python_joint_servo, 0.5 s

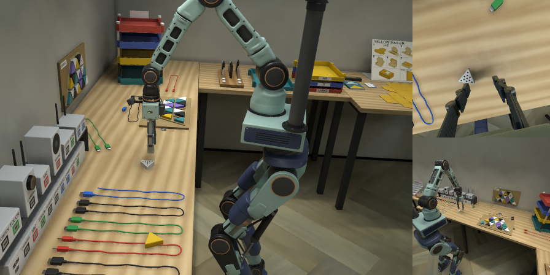R joints -16 37 0 115 0 29 2, 448 122 78, -2 -1 -100, 24 -97 0, 64. Torso joints 361. Base. Camera -25 1461 788, 17 -89 -43, -97 -22 7
arm.servo_j([-0.282, 0.652, 0.003, 1.999, -0.005, 0.510, 0.043])
arm.gripper.move(0.064)
torso.move(0.361)
base.move(0.000, 0.000, 0.000)

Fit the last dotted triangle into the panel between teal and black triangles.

arm.servo_j([-0.378, 0.738, 0.020, 1.952, -0.027, 0.451, 0.077])
